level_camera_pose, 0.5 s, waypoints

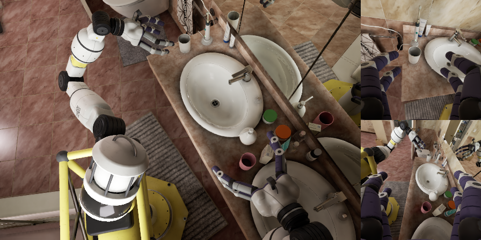R 172 1006 240, -39 44 81, 86 -15 50, 202, tips 29 -117 235, 29 116 235, -29 116 235, -29 -116 235. L -178 1223 966, 80 58 18, 34 -18 -92, 145, tips 29 89 235, 29 -82 235, -29 -82 235, -29 82 235. Camera 2204, -6 93 36, 100 7 0
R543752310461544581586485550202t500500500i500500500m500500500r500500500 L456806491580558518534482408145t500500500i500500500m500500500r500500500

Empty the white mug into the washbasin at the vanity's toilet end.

R543752310461544581586486550202 L465818497567569527539498408142t500495500i500499500m500499500r500502500
